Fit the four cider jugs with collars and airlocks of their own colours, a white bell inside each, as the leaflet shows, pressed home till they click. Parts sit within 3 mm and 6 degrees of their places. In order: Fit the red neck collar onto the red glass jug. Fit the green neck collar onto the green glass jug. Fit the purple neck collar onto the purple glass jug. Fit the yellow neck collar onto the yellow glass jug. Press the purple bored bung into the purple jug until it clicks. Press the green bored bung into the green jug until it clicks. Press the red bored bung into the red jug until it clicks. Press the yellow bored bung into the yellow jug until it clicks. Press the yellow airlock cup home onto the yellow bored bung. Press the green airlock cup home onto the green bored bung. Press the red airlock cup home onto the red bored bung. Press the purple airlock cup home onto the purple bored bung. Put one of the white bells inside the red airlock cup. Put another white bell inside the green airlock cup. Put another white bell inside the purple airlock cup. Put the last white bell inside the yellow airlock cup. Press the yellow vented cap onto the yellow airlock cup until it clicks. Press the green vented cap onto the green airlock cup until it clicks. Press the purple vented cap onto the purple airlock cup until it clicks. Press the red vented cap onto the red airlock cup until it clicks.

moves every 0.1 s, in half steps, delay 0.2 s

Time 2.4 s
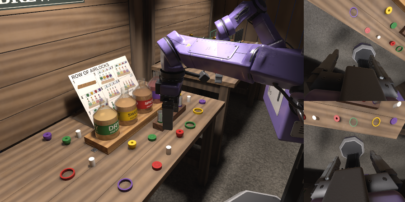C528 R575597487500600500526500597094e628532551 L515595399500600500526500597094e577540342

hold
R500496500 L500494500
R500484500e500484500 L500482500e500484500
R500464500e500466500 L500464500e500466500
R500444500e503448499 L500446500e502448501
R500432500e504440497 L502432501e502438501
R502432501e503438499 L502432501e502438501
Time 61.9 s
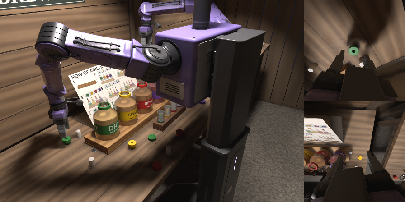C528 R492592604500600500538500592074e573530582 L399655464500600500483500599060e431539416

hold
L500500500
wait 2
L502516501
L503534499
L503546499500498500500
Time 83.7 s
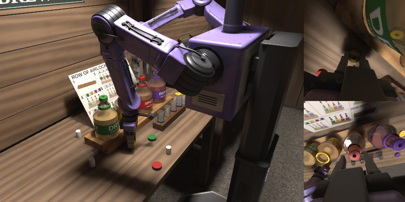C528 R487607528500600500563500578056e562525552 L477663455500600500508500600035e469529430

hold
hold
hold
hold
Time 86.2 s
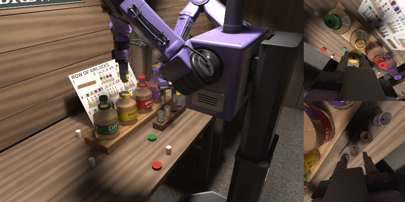C528 R521640510500600500596500526051e560521547 L468598495501600499508501600035e479509419

L496524511
hold
hold
hold
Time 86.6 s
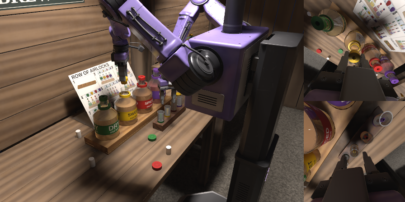C528 R521640510500600500596500527051e560521547 L467602499500600500508500600035e478512423

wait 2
L501510498
L501520498
L500530500
L500534500
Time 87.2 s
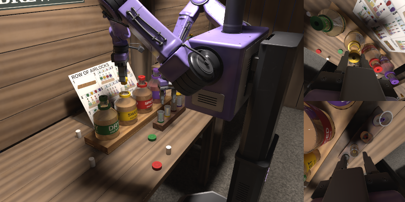C528 R520640510500600500596500527051e560521547 L467603499500600500508500600035e478512424

L500532500
L500526500
L500516500
hold
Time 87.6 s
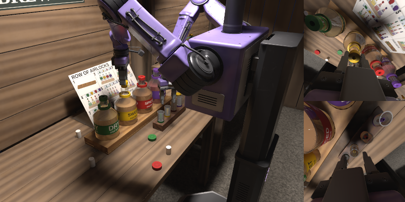C528 R520640510500600500596500527051e560521547 L467608499500600500508500600035e477514425

L500504500
hold
hold
hold
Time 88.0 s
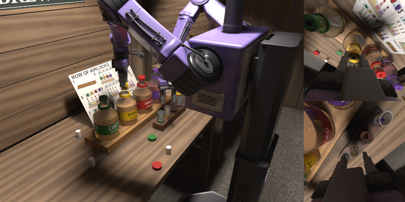C528 R520640510500600500596500527051e560521547 L467609499500600500508500600035e477514426

L500510500
L500520500
L500526500
L500528500e492514507
L500524500e493514505
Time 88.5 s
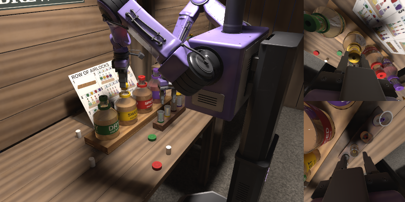C528 R521640510500600500596500527051e560521547 L467611499500600500508500600035e477515427

L500526500e493514505
L500528500e494512506
hold
hold
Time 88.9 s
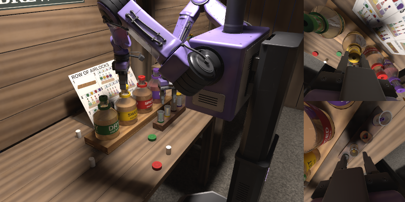C528 R521639510500600500596500527051e560521547 L467612499499600501508499600035e476516427

hold
L500516500
L500506500
R496500503 L500500500
L500496500
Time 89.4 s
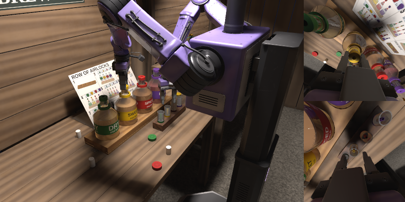C528 R521640510500600500596500527051e560521547 L467612499499600501508499600035e476516427

hold
hold
hold
R500512500 L500496500500500500521
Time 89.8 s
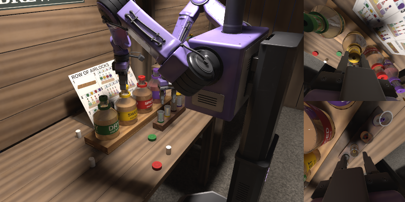C528 R520639510500600500596500527051e560521547 L467612499500600500508500600035e476516426

R499528502
R499550502
R499564502500502500500e461538492 L500494500
R500562500e463538493 L500488500
R503552499e471534495 L501484498
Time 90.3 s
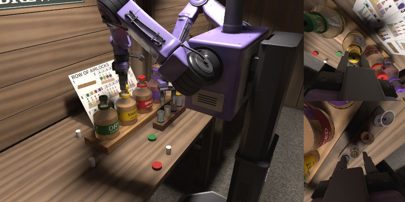C528 R520644510500600500596500527051e557524546 L467612499500600500508500600041e476515426

R501534498 L500478500
R502520501 L500476500
hold
L501488498
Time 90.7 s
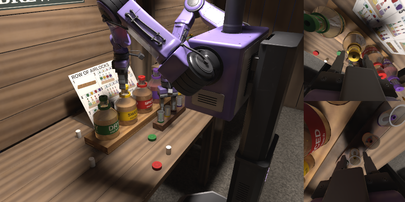C528 R520652510501600500597500526051e553528546 L467609499500600500508500600056e477514426

hold
R500500500500500500460 L500498500
R498498499500500500460
R500498500500500500466
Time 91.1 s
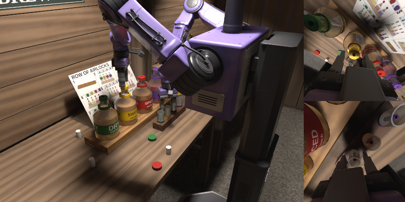C528 R520652510500600500597500526048e553528546 L467608499500600500508500600056e477514425

hold
hold
hold
R500482500 L492490489500502500500
R500464500 L483480472500504500500
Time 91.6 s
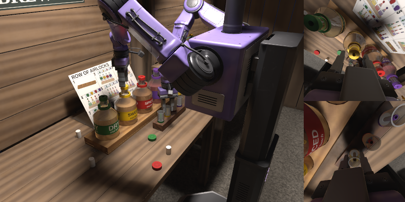C528 R520652510500600500597500526034e553528546 L467608499500600500508500600056e477514425

R498444499 L465462444500510500500e485486437
R499432497e539462508 L449450414500516500500e481486407
R486424497e541462509 L436442393500520500500e479488385
R471416495e537466507 L428440382500522500500e483492374
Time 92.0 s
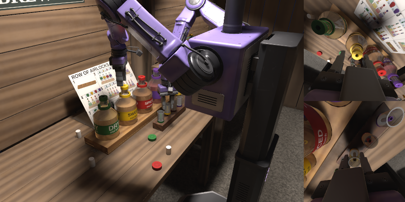C528 R520646511500600500597500526034e556524546 L463604493500600500512500599056e476512418

R451402493e535466503 L425440380500524500500e489498372
R436388492e531466497 L424440378498524499500e492504374
R425376490e525466491 L423440379498526499500e498510380
R422370488e518468487 L425440380497524501500e502516389
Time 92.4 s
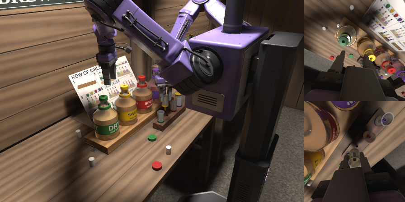C528 R513630510500600500597500526034e562518547 L451594474500600501525499597056e473511399

R419368489e512470482 L436448398497520501500
R417366488e504472477 L449460419
R416368487e495476472 L468476450498508499500
R413370488e485480464 L482488474
